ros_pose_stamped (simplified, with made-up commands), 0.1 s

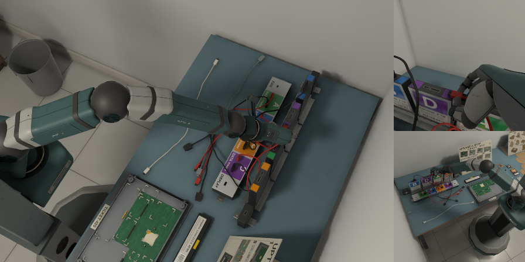R 509 -639 142, 58 -5 -82, -8 -100 1, 2, tips 19 34 106, 19 58 108, 6 44 66. Base. Camera -140 -760 1431, 37 26 -89, 45 -89 -7
pose: {position: {x: 0.5090, y: -0.6392, z: 0.1421}, orientation: {x: 0.952, y: -0.040, z: 0.303, w: 0.015}}
gripper: {position: 0.0018}
thumb: {thumb_x: 0.0186, thumb_y: 0.0338, thumb_z: 0.1059}
index: {index_x: 0.0191, index_y: 0.0575, index_z: 0.1078}
middle: {middle_x: 0.0064, middle_y: 0.0437, middle_z: 0.0664}
base: {forward: 0.0000, left: 0.0000, turn_left: 0.000}

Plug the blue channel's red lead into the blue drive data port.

pose: {position: {x: 0.5093, y: -0.6385, z: 0.1401}, orientation: {x: 0.952, y: -0.040, z: 0.302, w: 0.015}}
gripper: {position: 0.0004}
thumb: {thumb_x: 0.0185, thumb_y: 0.0424, thumb_z: 0.1022}
index: {index_x: 0.0203, index_y: 0.0489, index_z: 0.1029}
middle: {middle_x: 0.0064, middle_y: 0.0437, middle_z: 0.0641}
